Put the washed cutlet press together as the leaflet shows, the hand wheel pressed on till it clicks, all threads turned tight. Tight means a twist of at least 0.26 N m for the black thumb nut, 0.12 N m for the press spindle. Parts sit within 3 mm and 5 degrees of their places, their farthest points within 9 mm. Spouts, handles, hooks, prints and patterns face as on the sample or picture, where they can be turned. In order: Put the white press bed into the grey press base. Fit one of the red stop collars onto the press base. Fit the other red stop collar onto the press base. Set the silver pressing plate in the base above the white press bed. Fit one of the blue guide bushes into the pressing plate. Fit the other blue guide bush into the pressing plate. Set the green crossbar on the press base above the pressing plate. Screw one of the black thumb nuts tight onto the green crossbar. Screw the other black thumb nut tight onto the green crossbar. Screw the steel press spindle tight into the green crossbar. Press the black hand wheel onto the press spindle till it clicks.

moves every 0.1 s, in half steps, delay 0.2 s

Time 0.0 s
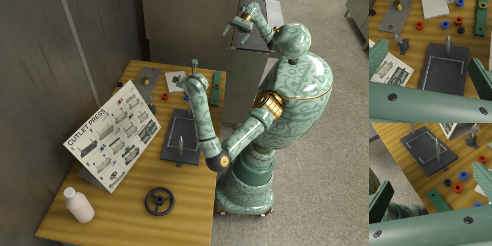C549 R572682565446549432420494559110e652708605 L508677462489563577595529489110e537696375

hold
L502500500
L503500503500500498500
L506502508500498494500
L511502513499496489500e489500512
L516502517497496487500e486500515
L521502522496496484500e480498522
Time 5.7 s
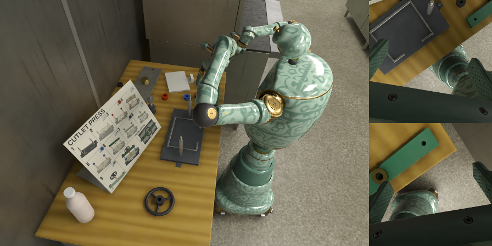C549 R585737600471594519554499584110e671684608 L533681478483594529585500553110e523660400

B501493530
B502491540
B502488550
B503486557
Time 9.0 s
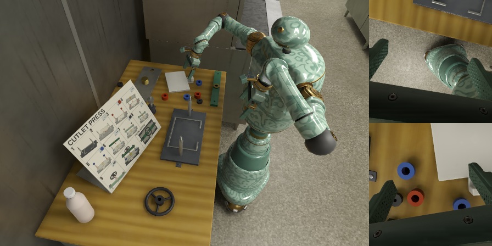C549 R511740564467594492475499597100e570684629 L566681431467594506516499599110e617660372

R530522594500506500500
R522516574500506500500
R518512552
R508506527
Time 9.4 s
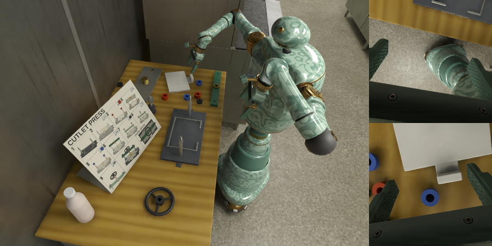C549 R517745583466594493479500598095e590681636 L566681431467594506516499599110e617660372

R502502509502502499500
hold
R500498498500500500500
hold
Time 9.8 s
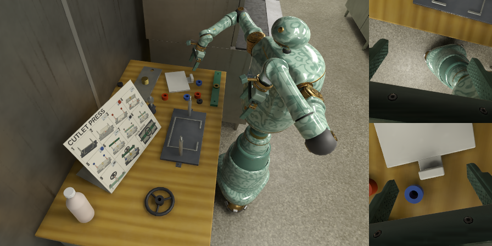C549 R520747592467594494482500598095e596680637 L566681431467594506516500599110e617660372

hold
R500514500500500500494
R500532498500500500483
R501554496
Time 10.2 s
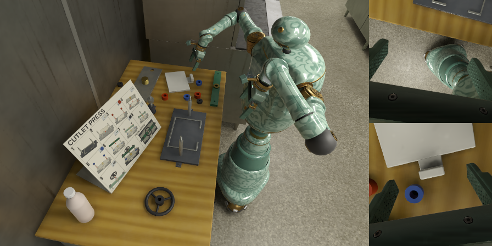C549 R520747592467594494482500598095e596680637 L566681431467594506516500599110e617660372

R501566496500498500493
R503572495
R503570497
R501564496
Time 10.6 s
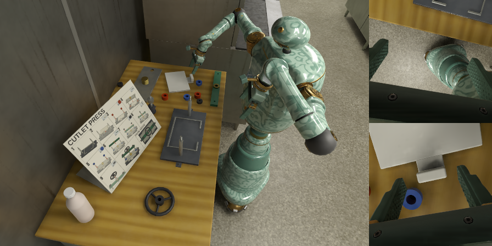C549 R520758591467594494481500598071e593681637 L566681431467594506516500599110e617660372

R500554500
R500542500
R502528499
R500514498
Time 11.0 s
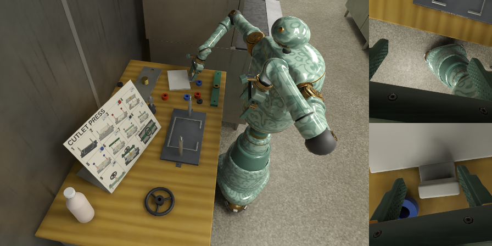C549 R520772591467594494480500598071e587683635 L566681431467594506516500599110e617660372

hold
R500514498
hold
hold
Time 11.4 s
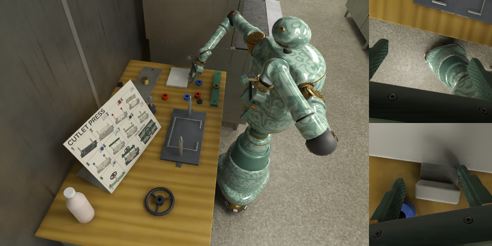C549 R521774591466594496481498598071e585684635 L566681431467594506516500599110e617660372

R500496498
R500474498494500499504
R500442500496510499500e531494508 Le500500500
R506420501498522500512
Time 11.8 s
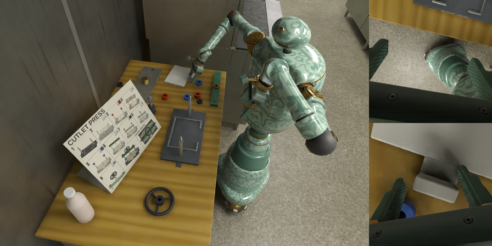C549 R521774591466594496481498598071e586684635 L566681431467594506516500599110e617660372

R509410504498544500500
R510414511498562500506
R507432512500558500500
R506454508500542500500
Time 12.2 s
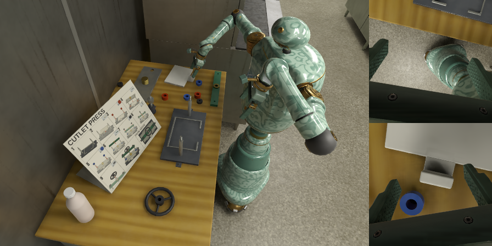C549 R522759592466594500498500600087e592682636 L566681431467594506516500599110e617660372

R505476503500524500500
hold
hold
hold
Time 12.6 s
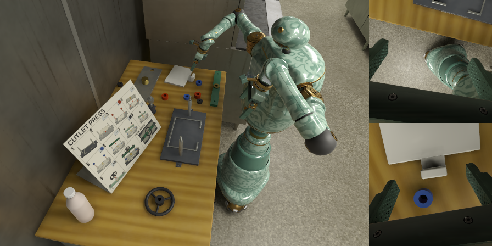C549 R523748593467594510529500596093e593681637 L566681431467594506516500599110e617660372

R500512500500500498495
R500530500500502498485
R500550500500504500500
R500566500500504500493
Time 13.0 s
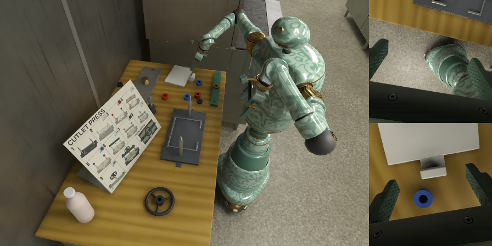C549 R523749593468594511531500595088e592681636 L566681431467594506516500599110e617660372

R500572500500504500500
R500568498
R500562498500502500500
R500552500
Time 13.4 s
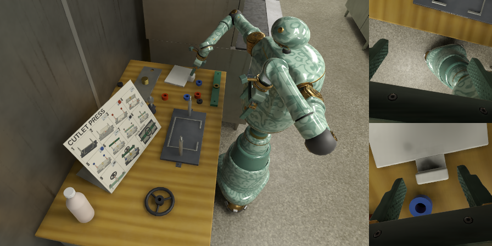C549 R523762593469594512533499594071e587683635 L566681431467594506516500599110e617660372

R502538500
R502526500
R502514500
hold
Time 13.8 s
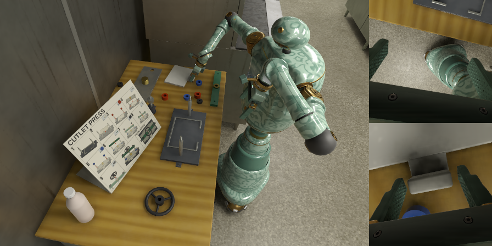C549 R523774593469594512534499594071e582686634 L566681431467594506516500599110e617660372

hold
hold
hold
R500500500500500502460
R500500500500500502460
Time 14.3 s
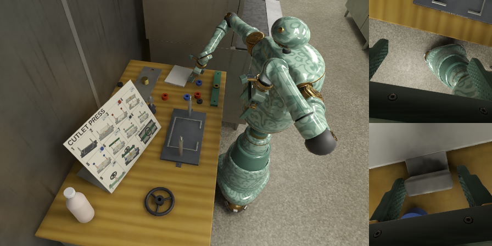C549 R523775593469594512534499594071e581686634 L566681431467594506516500599110e617660372

R500500500500500500460
R500500500500500500490
R500500500500500500490
R500500500500500500490
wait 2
R500498500
R500488500
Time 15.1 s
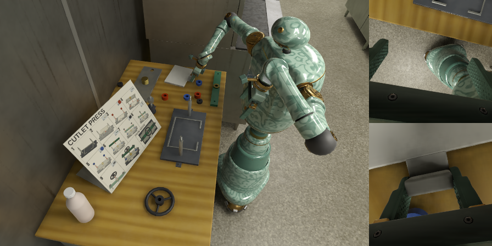C549 R523775593468594512534500594053e581686634 L566681431467594506516500599110e617660372

R500476500
R500462500
R500454500
R500456500
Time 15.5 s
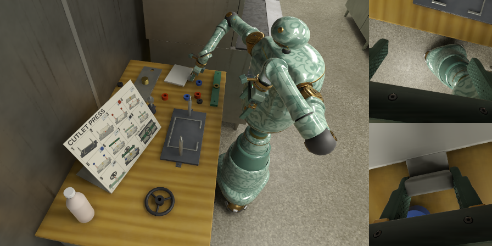C549 R523773593469594512534500594053e582685634 L566681431467594506516500599110e617660372

R500468500
R500482500
hold
hold
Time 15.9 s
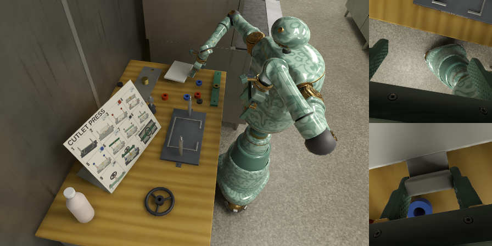C549 R523765593469594512534500594053e586683635 L566681431467594506516500599110e617660372

R500498500501500502500
hold
R500496500501500502500
R500494498
R502486486501498502500
